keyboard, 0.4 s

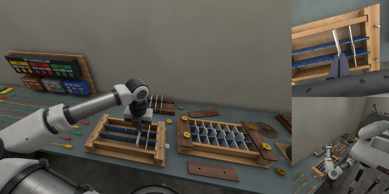R -29 437 306, 0 100 0, 99 0 -17, 2. Base. Camera 1410, 0 63 78, 100 0 0

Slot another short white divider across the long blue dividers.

> f22 x2
